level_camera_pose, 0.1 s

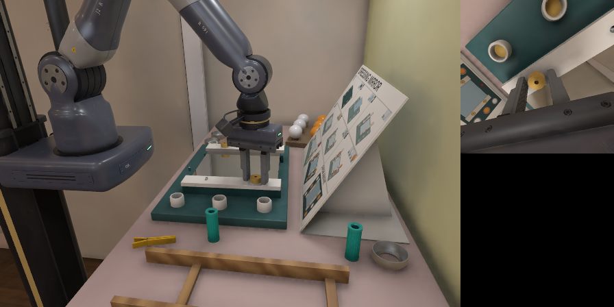R 41 310 626, 1 100 0, -87 0 49, 33. Base. Camera 375, -2 37 93, 100 5 0
R510578406501600500413500549033 B500500500

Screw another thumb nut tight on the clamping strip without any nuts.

R510578406500600500400500503033
